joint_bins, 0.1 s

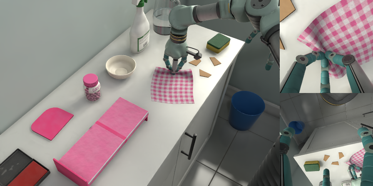R joints 103 1 -87 87 -116 115 139, 444 83 975, 0 0 -100, 0 100 0, 142, tips 0 -82 147, 71 41 147, -71 41 147. L joints 103 -8 129 70 38 74 93, 575 367 814, -5 3 -100, -95 32 6, 1, tips 0 5 146, 5 -9 145, -6 -8 145. Torso joints 278. Camera -219 665 1593, 66 -13 -74, -20 -98 0

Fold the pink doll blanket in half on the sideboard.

128 128 128 128 128 128 128 255 128 128 128 128 128 128 128 128 128 128 128 128 128 128 128 128 0 128 130 129 128 128 128 128 128 128 128
